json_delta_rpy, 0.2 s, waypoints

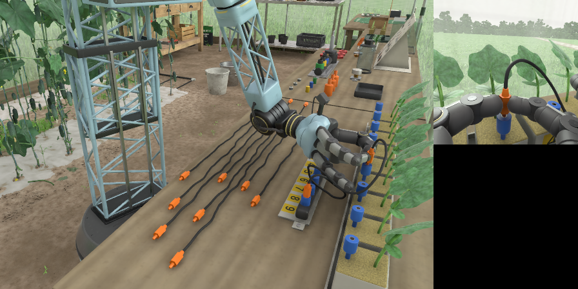R 927 71 134, 100 2 -4, 2 -100 0, 5, tips 0 -16 158, 30 95 175, 0 12 162, -30 95 176. Base. Camera 1194 -622 495, -66 60 -45, 67 74 1

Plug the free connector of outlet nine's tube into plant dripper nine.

{"arm": {"position": {"x": 0.1, "y": 0.0, "z": -12.3}, "rotation": {"roll": 0.1, "pitch": 0.1, "yaw": 0.0}, "grip": 0.00, "thumb": {"thumb_x": 0.0, "thumb_y": 19.9, "thumb_z": -13.9}, "index": {"index_x": 0.0, "index_y": -0.2, "index_z": 0.1}, "middle": {"middle_x": 0.0, "middle_y": -33.0, "middle_z": -25.1}, "ring": {"ring_x": 0.0, "ring_y": -0.2, "ring_z": 0.1}}, "base": {"forward": 0.2, "left": 0.0, "turn_left": 0.0}}
